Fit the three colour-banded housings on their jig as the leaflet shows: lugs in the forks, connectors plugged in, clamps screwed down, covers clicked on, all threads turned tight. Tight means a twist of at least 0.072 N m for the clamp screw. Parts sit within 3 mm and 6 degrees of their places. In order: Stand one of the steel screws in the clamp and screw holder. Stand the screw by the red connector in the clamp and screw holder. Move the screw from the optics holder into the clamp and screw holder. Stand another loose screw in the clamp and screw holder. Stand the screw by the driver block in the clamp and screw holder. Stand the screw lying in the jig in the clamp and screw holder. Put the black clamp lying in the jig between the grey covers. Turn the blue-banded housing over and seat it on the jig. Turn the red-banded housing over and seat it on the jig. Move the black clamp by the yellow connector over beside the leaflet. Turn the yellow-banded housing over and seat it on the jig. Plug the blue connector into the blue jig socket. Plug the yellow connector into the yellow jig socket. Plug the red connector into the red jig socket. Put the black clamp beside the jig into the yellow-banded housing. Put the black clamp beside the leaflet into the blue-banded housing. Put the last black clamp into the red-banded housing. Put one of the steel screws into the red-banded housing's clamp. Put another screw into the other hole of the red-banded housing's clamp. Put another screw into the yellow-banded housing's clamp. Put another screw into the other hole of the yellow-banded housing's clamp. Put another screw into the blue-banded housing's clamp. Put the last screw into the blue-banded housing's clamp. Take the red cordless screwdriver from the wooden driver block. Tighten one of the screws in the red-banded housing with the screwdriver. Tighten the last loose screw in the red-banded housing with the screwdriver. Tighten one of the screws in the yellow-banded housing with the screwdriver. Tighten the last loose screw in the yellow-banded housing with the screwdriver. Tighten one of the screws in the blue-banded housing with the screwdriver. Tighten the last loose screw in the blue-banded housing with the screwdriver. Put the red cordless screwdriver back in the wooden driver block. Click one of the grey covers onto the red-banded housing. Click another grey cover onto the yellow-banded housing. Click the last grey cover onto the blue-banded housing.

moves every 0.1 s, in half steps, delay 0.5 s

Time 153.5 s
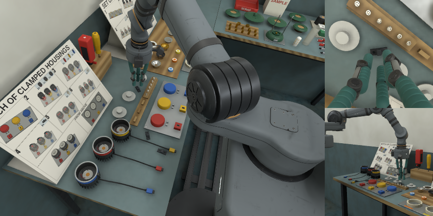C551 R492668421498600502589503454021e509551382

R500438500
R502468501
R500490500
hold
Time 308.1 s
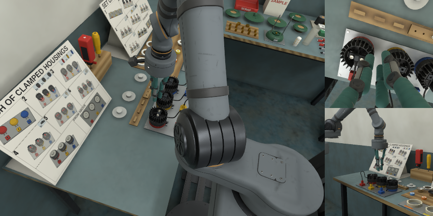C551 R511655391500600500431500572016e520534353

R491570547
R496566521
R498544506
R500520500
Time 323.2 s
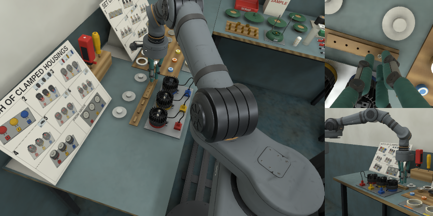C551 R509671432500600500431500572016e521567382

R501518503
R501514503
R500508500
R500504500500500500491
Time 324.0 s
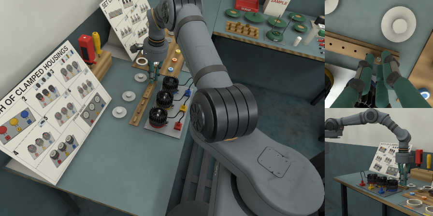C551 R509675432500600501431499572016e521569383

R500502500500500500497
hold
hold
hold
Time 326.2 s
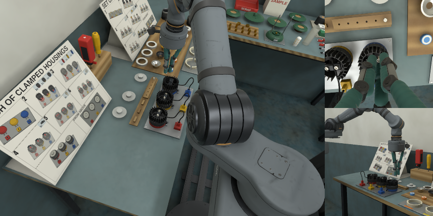C551 R528656426499600501470498596007e532550376

hold
R503500499
R503502499
hold
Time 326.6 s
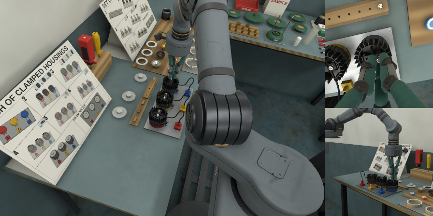C551 R530661426500600501476499597007e533553377

R501500498
hold
R500502500
hold
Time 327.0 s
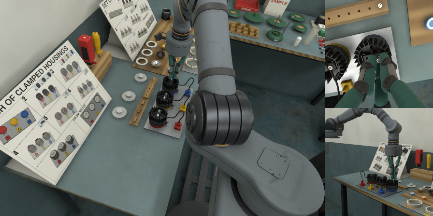C551 R530661426500600501476499597007e533553377

R500502500
R500502500
hold
R500504500
R500504500
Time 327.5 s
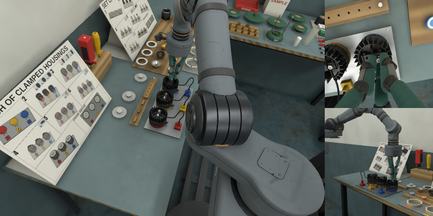C551 R530662425500600501476499597007e533553377

hold
hold
R500500500
hold
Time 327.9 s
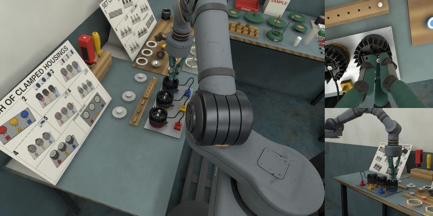C551 R530662425500600501476499597007e533553377

hold
R500500500500500500506
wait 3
R500490500500498500500
R500470500500496500500
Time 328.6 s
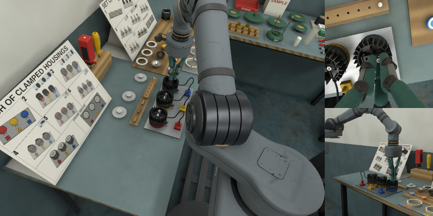C551 R530662425500600501476499597008e533554377

R486460507500484500500
R461466522500466500503
R437484538500452500500
R422504546498444499500
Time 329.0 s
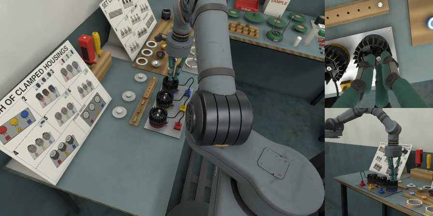C551 R530662425500600501476499597013e533553377

R429532542500440500500
R449562531502438501500
R472572517502446501500
R488564507502460501500
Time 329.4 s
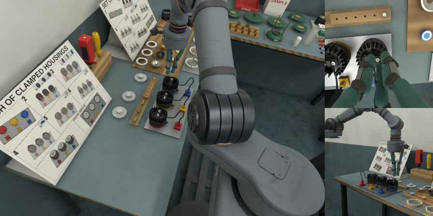C551 R525655429500600501459499591014e531551377

R498542503502476504500
R502518501501490503500
R502504501502498501500
R500500500
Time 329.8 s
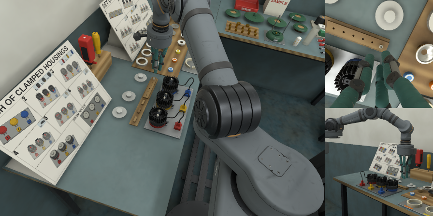C551 R511666437501600500421501561016e524566385

hold
hold
R499510502
R499518502
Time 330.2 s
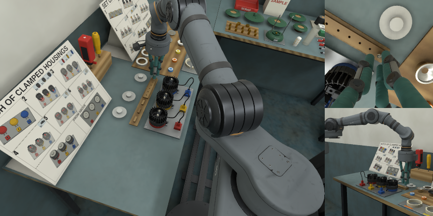C551 R511671437500600501414500552016e524570386

R497520501
R500516500
hold
R500502500500500500491
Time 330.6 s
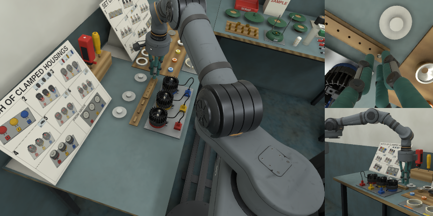C551 R511672437500600501415499552016e524570386

R500502500
R500504500
R500504500
hold
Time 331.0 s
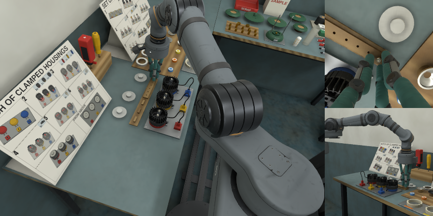C551 R511675437500600501415499552016e524573387

hold
R500502500500500500497
hold
hold
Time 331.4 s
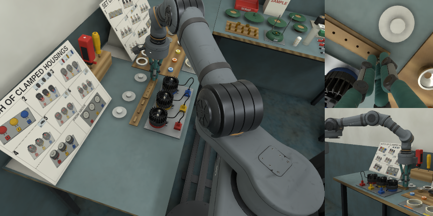C551 R511675437500600501415499552008e524573387

hold
hold
hold
R500488500
R500472500
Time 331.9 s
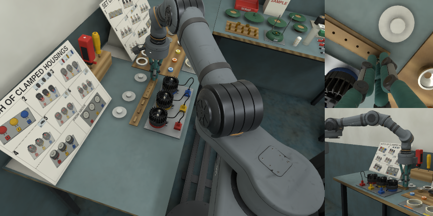C551 R511675437500600501415499552007e524573387

R500456500500502500500
R501442498500506500500
R507426493500512500500
R519420482498518499500
R544442459498520499500
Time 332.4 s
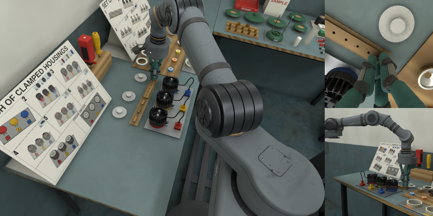C551 R511675437500600501415499552007e524572387

R564474439498520499500
R571498432498520499500
R565510437498518499500
R540528461498512499500
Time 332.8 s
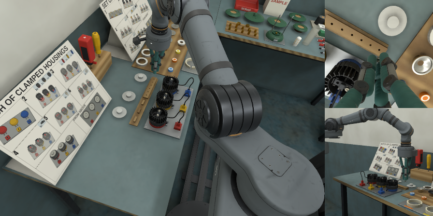C551 R512660436499600501418499557007e525559382

R514540485498506499500
R501532498
hold
hold
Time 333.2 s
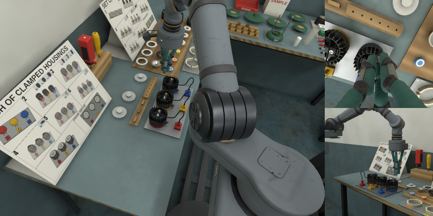C551 R523655425500600502427499568007e530548376

hold
R503502499
hold
hold
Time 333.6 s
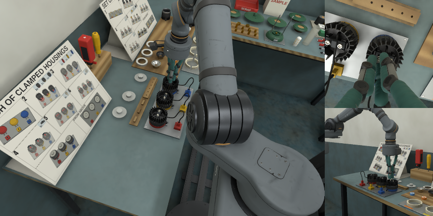C551 R528661420500600501431499572007e532548375

hold
R500502500
hold
R500502500
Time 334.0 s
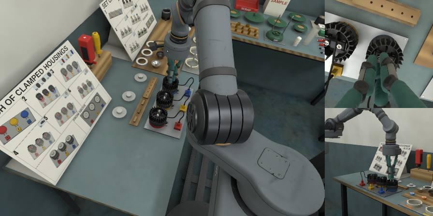C551 R529661420500600501431499572007e532548375

R500502500
hold
R500502500
R500504500
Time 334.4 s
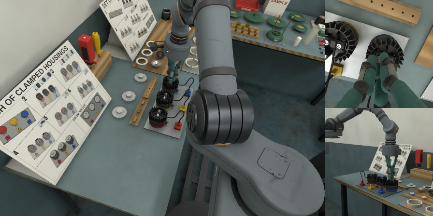C551 R529662420500600501431499572007e532549375

R500506500
hold
hold
hold
R500500500
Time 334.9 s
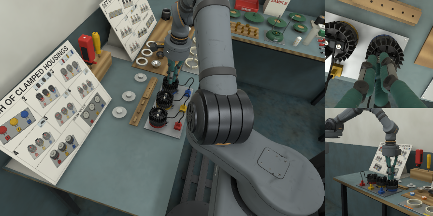C551 R529662420500600501431499572007e532549376

R500494500
R500492500
hold
hold
hold
